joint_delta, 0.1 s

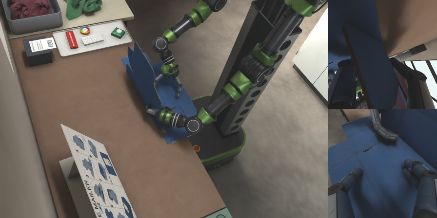R joints -13 -4 72 57 -83 5, 412 26 21, 39 64 -66, 88 -47 7, 94, tips 0 -57 145, 12 56 147, -12 54 146. L joints 12 7 48 105 -59 102, 516 96 35, 16 -84 -51, 90 -8 42, 32, tips 0 24 146, 12 -26 148, -12 -24 147. Torso joints 771. Base. Camera 967 818 1223, -34 -48 -81, -90 41 14

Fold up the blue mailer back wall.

R506521456510487497504t500500500i500500500m500507501 L501499486519500480497t500494498i500495501m500500500 B500500500
